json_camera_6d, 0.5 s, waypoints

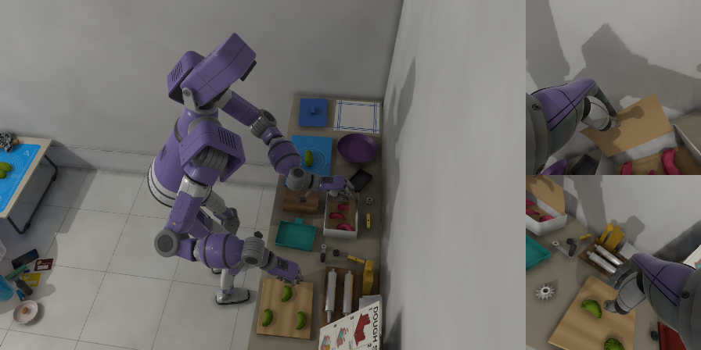R 85 357 1639, 5 63 77, 99 8 -13, 29, tips 15 25 125, 24 69 125, 6 69 125, -10 41 66. L 332 88 1826, 67 55 50, -74 42 53, 0, tips 15 -39 125, 17 -53 126, 6 -44 73, -10 -40 64. Base. Camera 1631, -5 -63 -78
{"right": {"position": [0.085, 0.357, 1.639], "rotation": [0.142, -0.772, 0.619, 0.989, 0.078, -0.129], "gripper": 0.029, "thumb": [0.015, 0.025, 0.125], "index": [0.024, 0.069, 0.125], "middle": [0.006, 0.069, 0.125], "ring": [-0.010, 0.041, 0.066]}, "left": {"position": [0.332, 0.088, 1.826], "rotation": [-0.079, 0.723, -0.686, -0.738, 0.421, 0.528], "gripper": 0.000, "thumb": [0.015, -0.039, 0.125], "index": [0.017, -0.053, 0.126], "middle": [0.006, -0.044, 0.073], "ring": [-0.010, -0.040, 0.064]}, "base": [0.000, 0.000, 0.000]}

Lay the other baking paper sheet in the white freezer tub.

{"right": {"position": [0.085, 0.358, 1.640], "rotation": [0.142, -0.773, 0.619, 0.989, 0.078, -0.129], "gripper": 0.029, "thumb": [0.015, 0.025, 0.125], "index": [0.024, 0.069, 0.125], "middle": [0.006, 0.069, 0.125], "ring": [-0.010, 0.041, 0.065]}, "left": {"position": [0.299, 0.113, 1.867], "rotation": [-0.079, 0.723, -0.687, -0.739, 0.420, 0.527], "gripper": 0.000, "thumb": [0.015, -0.044, 0.124], "index": [0.017, -0.048, 0.124], "middle": [0.006, -0.044, 0.073], "ring": [-0.010, -0.040, 0.065]}, "base": [0.000, 0.000, 0.000]}
